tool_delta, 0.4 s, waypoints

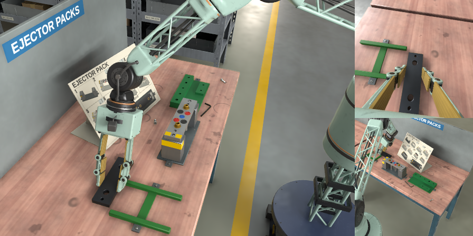R -165 791 651, -12 90 -42, -96 0 28, 57. Camera 821, 4 63 78, 100 -6 0

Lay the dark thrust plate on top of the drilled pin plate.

R508487422500499500491
